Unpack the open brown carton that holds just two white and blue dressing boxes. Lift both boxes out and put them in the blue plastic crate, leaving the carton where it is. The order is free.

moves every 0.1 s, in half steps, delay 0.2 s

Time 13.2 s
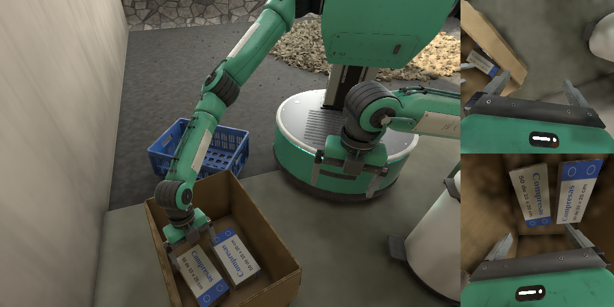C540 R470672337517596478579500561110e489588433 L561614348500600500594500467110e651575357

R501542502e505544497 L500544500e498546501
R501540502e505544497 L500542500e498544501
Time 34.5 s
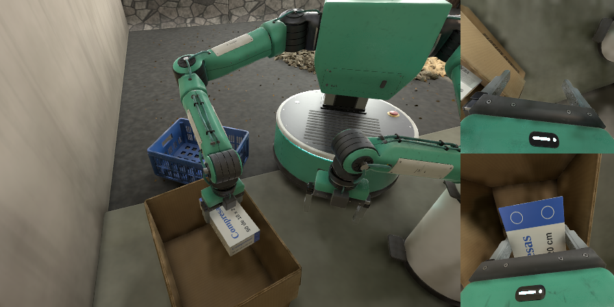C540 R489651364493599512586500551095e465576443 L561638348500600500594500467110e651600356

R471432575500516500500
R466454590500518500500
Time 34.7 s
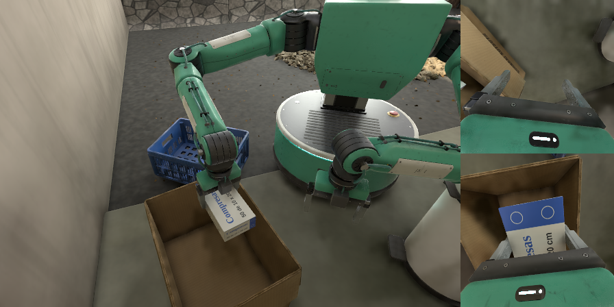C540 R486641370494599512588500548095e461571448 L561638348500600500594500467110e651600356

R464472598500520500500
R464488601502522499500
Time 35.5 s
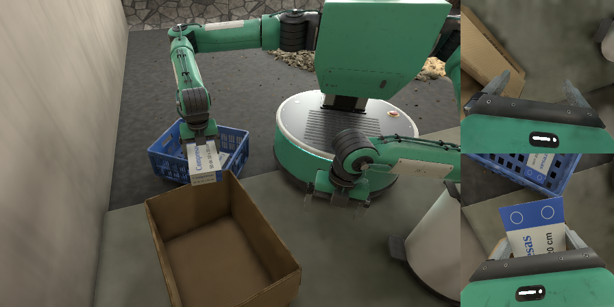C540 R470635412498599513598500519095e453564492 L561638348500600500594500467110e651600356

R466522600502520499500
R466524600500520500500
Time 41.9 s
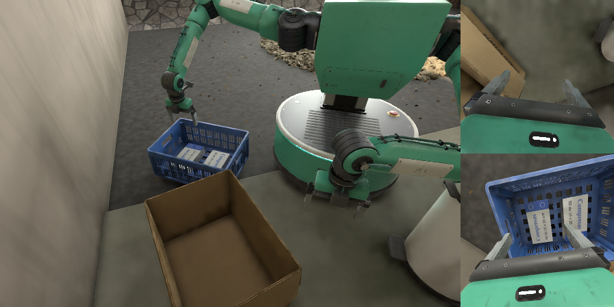C540 R440655492506599513593500463110e475542547 L561638348500600500594500467110e651600356

hold
hold
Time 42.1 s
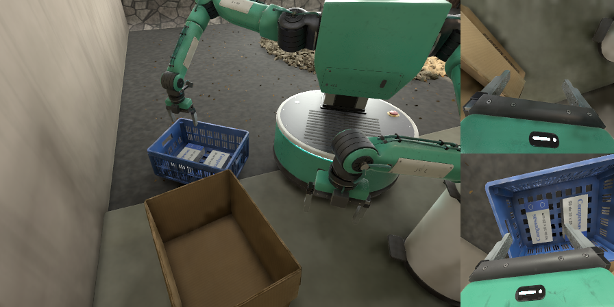C540 R440655492506599513593500463110e475542547 L561638348500600500594500467110e651600356

hold
hold
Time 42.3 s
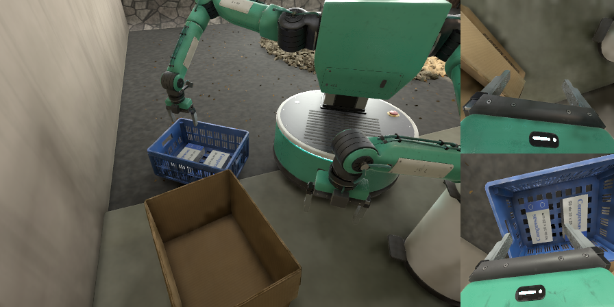C540 R440655492506599513593500463110e475542547 L561638348500600500594500467110e651600356

done
